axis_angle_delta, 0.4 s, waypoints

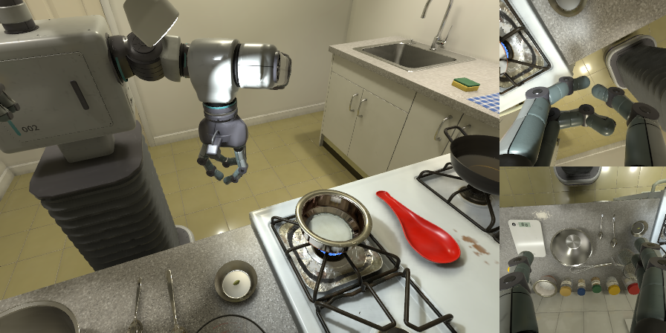R 490 33 416, 0 0 -100, 0 100 0, 126, tips 0 -75 146, 12 74 147, -12 74 147. L 426 369 170, -1 0 -100, -50 -86 1, 0, tips 0 20 141, 12 1 141, -12 22 98. Camera 843 288 535, -74 23 -63, 33 94 -4

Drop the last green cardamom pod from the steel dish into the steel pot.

right position: -0.1 0.0 0.1
left position: 13.2 -2.6 -8.4; rotation: -0.01 -0.01 -1.00 21.6; thumb: 0.0 0.0 0.1; index: 0.0 0.0 0.0; middle: 0.0 0.0 0.0
